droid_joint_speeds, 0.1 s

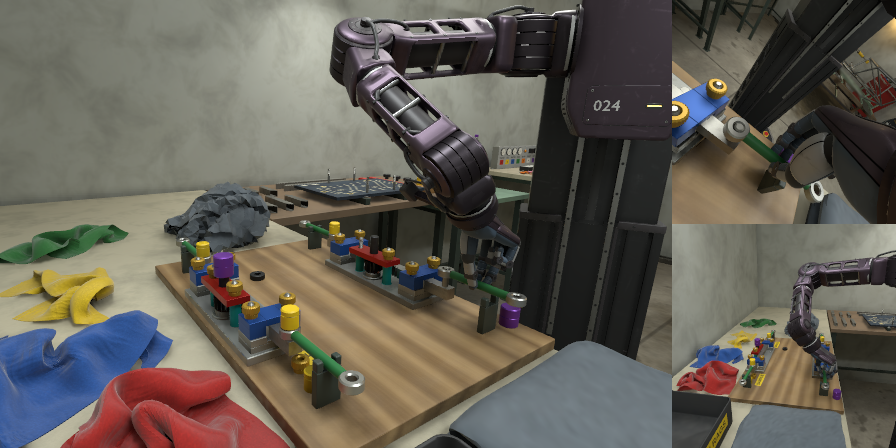R joints 85 52 -122 108 117 -64 -110, 312 -180 91, -1 -1 -100, -87 50 1, 7, tips 12 28 104, 20 48 106, 5 48 105, -8 35 47, -18 35 43. Torso joints 738. Base. Camera 928 -140 319, -89 -39 -25, -41 91 3

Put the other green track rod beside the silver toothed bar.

[-0.04, -0.02, 0.01, -0.04, -0.01, 0.02, -0.02, 1.00, 0.000, 0.000, 0.000, 0.000, 0.000, 0.000, 0.000, 0.000, 0.000, 0.000, 0.000, 0.000, 0.000, 0.000, 0.000, 0.000, 0.000, 0.000, 0.00]
